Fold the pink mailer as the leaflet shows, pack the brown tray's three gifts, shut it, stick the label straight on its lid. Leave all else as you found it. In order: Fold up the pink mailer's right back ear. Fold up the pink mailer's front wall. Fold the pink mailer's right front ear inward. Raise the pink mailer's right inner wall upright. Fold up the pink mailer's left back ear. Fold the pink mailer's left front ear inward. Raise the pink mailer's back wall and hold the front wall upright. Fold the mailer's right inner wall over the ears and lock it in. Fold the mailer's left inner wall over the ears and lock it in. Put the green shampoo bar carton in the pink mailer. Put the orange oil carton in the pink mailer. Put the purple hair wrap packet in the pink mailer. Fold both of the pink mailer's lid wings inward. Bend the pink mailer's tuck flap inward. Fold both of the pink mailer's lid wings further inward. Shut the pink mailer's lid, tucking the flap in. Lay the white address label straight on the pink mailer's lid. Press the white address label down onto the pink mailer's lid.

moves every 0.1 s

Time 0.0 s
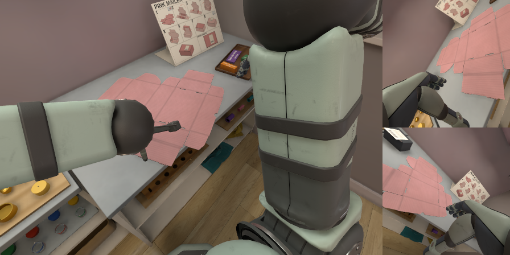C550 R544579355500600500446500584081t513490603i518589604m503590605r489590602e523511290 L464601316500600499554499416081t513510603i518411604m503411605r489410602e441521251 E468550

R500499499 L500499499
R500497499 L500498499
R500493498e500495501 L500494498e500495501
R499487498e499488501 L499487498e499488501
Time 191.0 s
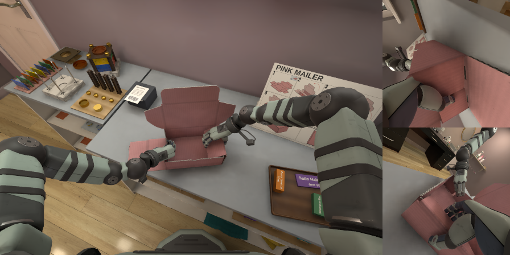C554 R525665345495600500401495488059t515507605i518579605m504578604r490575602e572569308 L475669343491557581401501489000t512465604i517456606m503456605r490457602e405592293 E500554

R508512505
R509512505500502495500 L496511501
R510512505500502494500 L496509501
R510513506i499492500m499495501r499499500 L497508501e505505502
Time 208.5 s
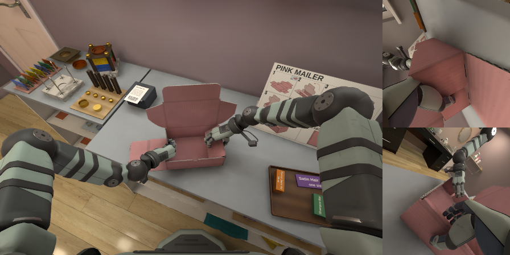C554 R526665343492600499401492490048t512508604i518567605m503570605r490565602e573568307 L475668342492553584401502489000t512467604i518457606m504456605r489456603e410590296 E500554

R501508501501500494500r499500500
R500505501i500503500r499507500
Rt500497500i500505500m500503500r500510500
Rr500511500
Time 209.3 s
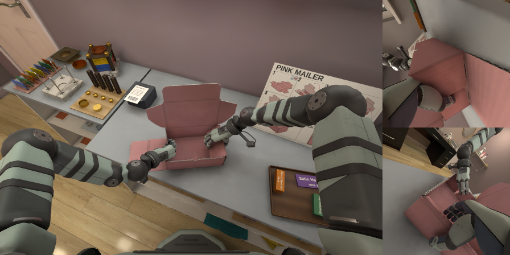C554 R527667343498600500401498490054t512506604i518573605m503573605r489574602e570568307 L475668342491553584401502489000t512467604i518457606m504456605r489456603e410590296 E500554

R499501501m500500501r500499500
R498501501500500499500i500499500
hold
hold
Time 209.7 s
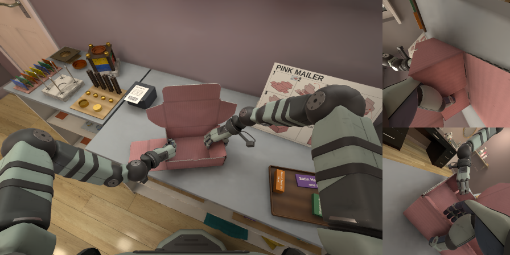C554 R527667344498600500401498490054t512506604i518573605m503573606r489573602e570567307 L475668342491553584401502488000t512467604i518457606m504456605r489456603e410590296 E500554

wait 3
R499501502
hold
hold
Ri500499500
R499500501499500501500t500504500i500496500r500496500 Lt503477490i498515493m500506497r501504498
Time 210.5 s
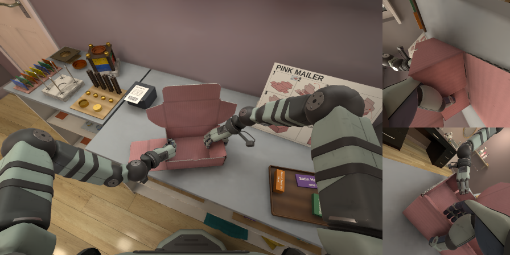C554 R526667344498600500401498490054t512506604i518572605m503573606r489573602e570568307 L475668342491553584401502488000t512467604i518457606m504456605r489456603e410590296 E500554

R499500501499500502500t500505500i500494500r500495500 Lt505469483i497520490m500509495r501505498
R500501502t500505500i500498500r500495500 Lt505468482
R501502502501500499500t500505500i500497500m500498499r500496500 Li499521489
R502502502t500507500i499496500m500497499
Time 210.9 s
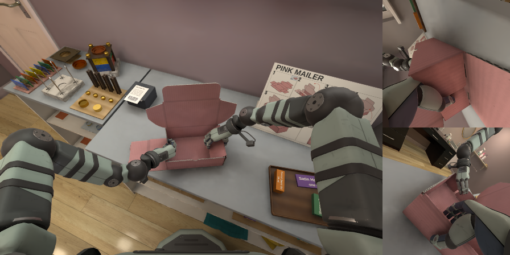C554 R527667344497600500401497490049t513510604i518571605m503572605r490568602e570569307 L475668342491553584401502488000t512466604i517457606m501457605r489456603e410590296 E500554

R502502502500500498500t500507500i499494500m500496500r500499500
R503502503500501498500i499493500m500497500r500499500
R503502503500501498500t499505500i500493500m500497500r500498500 L496509502
R503502502500500498500t499506499i500492499m500496499r500499500
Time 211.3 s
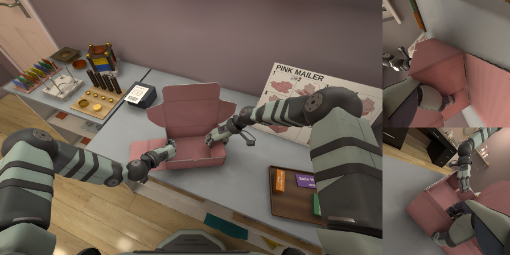C554 R528668345500600500400500490041t513515605i518568606m503569605r490567602e570569307 L475668342491553584401502488000t512466604i517457606m501457605r489456603e410590296 E500554

R503501502500500498500t499503499
R504501503500500498500t499503499i500492499m500496500r500499500
R504500503500500498500
R504500502500500498500t500503500i499495500m500497500 L496508502e506510501
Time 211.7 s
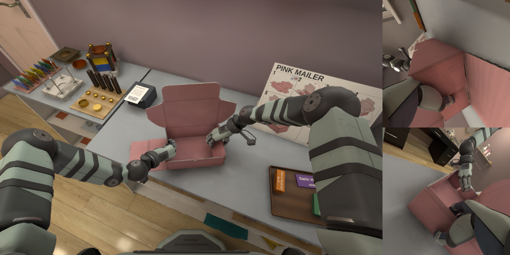C554 R529668345502600500401502490035t512519604i518566605m503567605r490566602e569569308 L476668342491553584401502488000t512466604i517457606m501456605r489456603e410590296 E500554

R504500502501500498500t501503500i499494500r500499500 L496506502e508507503
R504500503501501498500 Le507507502
L497506502
Rr500499500
